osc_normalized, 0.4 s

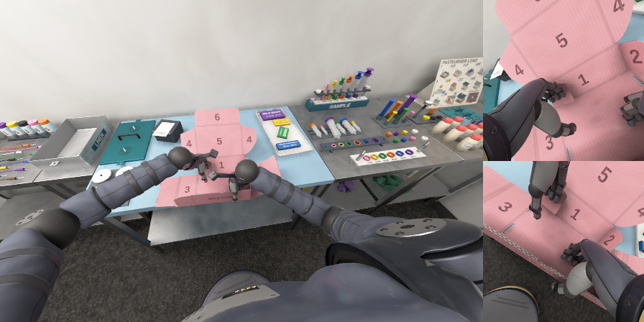R 450 -102 886, -25 18 -95, 95 -14 -27, 54, tips 15 12 124, 21 81 125, 4 82 124, -13 78 121, -27 80 109. L 574 -13 915, -13 -12 -98, -97 20 10, 62, tips 15 -8 124, 21 -84 125, 4 -86 125, -12 -87 122, -28 -88 109. Base. Head -19 50. Camera 122 -25 1493, 61 -21 -76, -33 -94 0

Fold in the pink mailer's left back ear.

[0.000, 0.000, 0.000, 0.000, 0.000, 0.000, -0.12, -0.002, -0.010, -0.002, 0.002, 0.007, 0.000, 0.000, 0.000, 0.000, 0.000, 0.000, 0.000, 0.000, 0.000, 0.000, -0.093, 0.380, 0.141, -0.376, 0.091, -0.014, -1.00, -0.001, 0.174, -0.036, 0.002, -0.232, -0.068, 0.000, -0.175, -0.030, 0.000, -0.140, -0.017, -0.003, -0.150, -0.081, 0.000, 0.000, 0.000, 0.000, 0.000]
